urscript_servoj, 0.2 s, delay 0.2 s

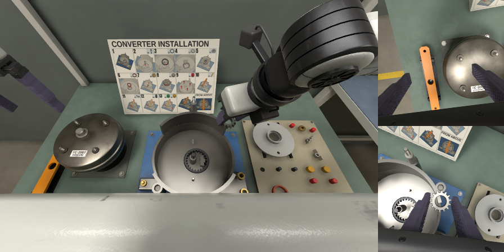R joints 102 42 -88 137 82 -87 80, 369 -113 197, 34 8 -94, 27 -96 1, 45. L joints 75 77 -57 104 91 -109 25, 399 435 213, 0 0 -100, -1 -100 0, 128. Torso joints 334. Base. Head 0 57. Camera 140 0 515, 54 0 -84, 0 -100 0
servoj([1.7727, 0.7370, -1.5412, 2.3927, 1.4375, -1.5210, 1.3958]) # right
rq_move(166) # right
servoj([1.3163, 1.3489, -0.9934, 1.8067, 1.5958, -1.9028, 0.4370]) # left
rq_move(0) # left
set_torso([0.334])
set_base([0.000, 0.000, 0.0000])
set_head([-0.0017, 0.9999])

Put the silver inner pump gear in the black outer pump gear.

servoj([1.7383, 0.4350, -1.5683, 2.4320, 1.3668, -1.5115, 1.6089]) # right
rq_move(185) # right
servoj([1.3148, 1.3497, -0.9939, 1.8074, 1.5960, -1.9003, 0.4372]) # left
set_head([0.0005, 0.9994])
